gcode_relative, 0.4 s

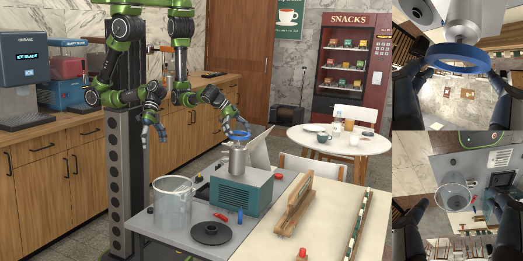R 268 -286 1093, 18 0 -98, 3 100 0, 111, tips 0 -65 146, 12 64 147, -12 63 146. L 547 1 1119, 62 -36 -69, 44 90 -7, 100, tips 0 60 145, 12 -61 146, -12 -53 147. Base. Camera 1189 -1554 1623, -47 84 -29, 87 50 3

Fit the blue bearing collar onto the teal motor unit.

T1 G91 G1 X0.0 Y0.0 Z0.0 A0.0 B0.0 C0.0 S112.0
T2 G91 G1 X-0.2 Y-0.5 Z-32.4 A-0.4 B-0.3 C0.0 S83.8
T2 M100 (thumb) 0.0 3.2 0.0
T2 M100 (index) 0.0 -3.2 0.7
T2 M100 (middle) 0.0 -2.6 -0.1
